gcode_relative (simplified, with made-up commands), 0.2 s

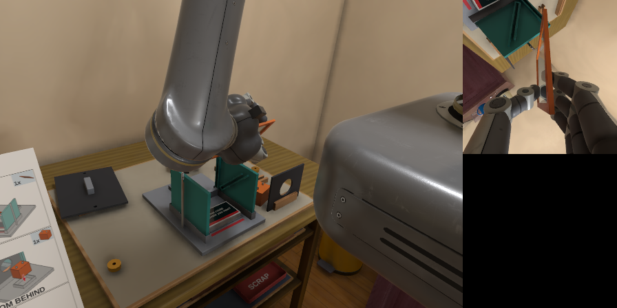R 457 -44 253, 47 -80 -36, 72 12 69, 0, tips 0 -10 176, 30 10 178, 0 10 178, -30 12 178. Base. Camera 19 363 504, 69 -57 -45, -61 -79 7

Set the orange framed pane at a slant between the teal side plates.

G91 G1 X-40.0 Y16.2 Z-7.2 A0.1 B-0.1 C0.0 S0.0
